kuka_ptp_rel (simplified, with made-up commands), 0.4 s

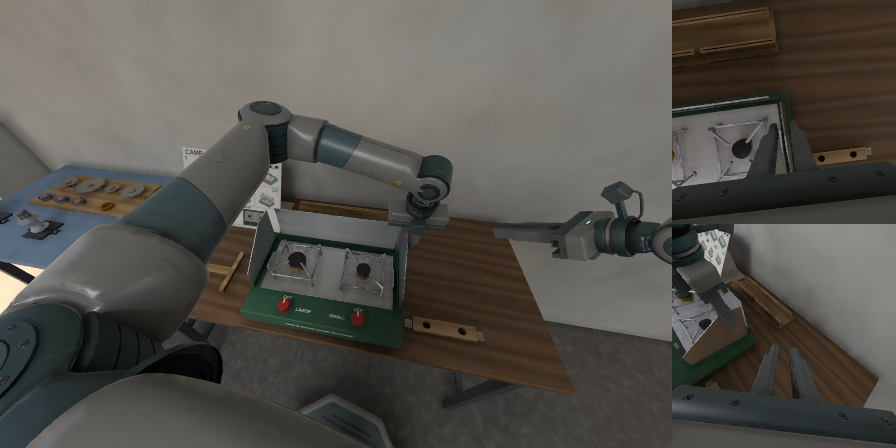R joints 59 59 -56 116 -97 53 -5, 641 -201 291, 44 63 -64, 81 -58 0, 20. L joints 92 17 -100 104 -101 82 102, 589 10 196, 17 2 -99, 23 -97 2, 20. Torso joints 783. Base. Head 23 46. Camera 131 30 709, 64 27 -72, 39 -92 0

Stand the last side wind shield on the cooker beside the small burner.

R: PTP_REL {A1 0.10, A2 0.02, A3 0.04, A4 0.07, A5 0.04, A6 0.09, A7 0.08}
L: PTP_REL {A1 3.65, A2 0.27, A3 1.45, A4 1.16, A5 3.90, A6 1.62, A7 0.13}
SET_torso({t1 -1.0})
